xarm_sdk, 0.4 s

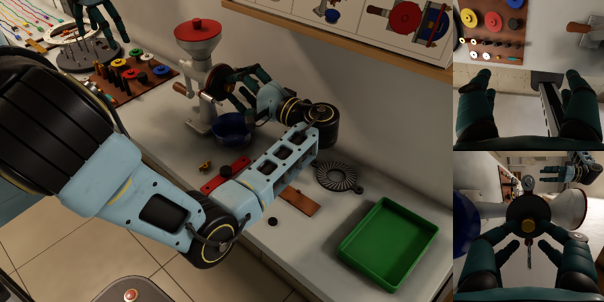R 510 -92 149, 10 99 0, 0 0 100, 32, tips 19 -24 131, 19 24 131, -19 24 130, -19 -23 131. L 417 253 223, 0 0 -100, 0 -100 0, 112, tips 19 66 131, 19 -66 131, -19 -66 131, -19 66 131. Base. Camera -2 -539 595, 52 51 -69, 64 -76 -8
right.set_servo_cartesian([509.6, -91.9, 149.0, 90.3, 0.0, 174.2])
right.set_gripper_position(241)
right.move_thumb(18.7, -23.7, 131.0)
right.move_index(18.6, 24.2, 130.5)
right.move_middle(-18.6, 24.0, 130.5)
right.move_ring(-18.6, -23.4, 130.7)
left.set_servo_cartesian([417.1, 253.1, 222.6, 179.9, 0.1, 0.0])
left.set_gripper_position(850)
left.move_thumb(18.6, 66.1, 131.0)
left.move_index(18.6, -66.1, 131.0)
left.move_middle(-18.6, -66.1, 131.0)
left.move_ring(-18.6, 66.1, 131.0)
base.move(0.0, 0.0, 0.0)

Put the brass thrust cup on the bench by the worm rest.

right.set_gripper_position(160)
right.move_thumb(18.7, -16.5, 131.0)
right.move_index(18.6, 19.0, 130.5)
right.move_middle(-18.6, 18.8, 130.5)
right.move_ring(-18.6, -18.2, 130.6)
left.set_servo_cartesian([417.1, 253.2, 222.6, 180.0, 0.1, 0.0])
base.move(0.0, 0.1, 0.0)
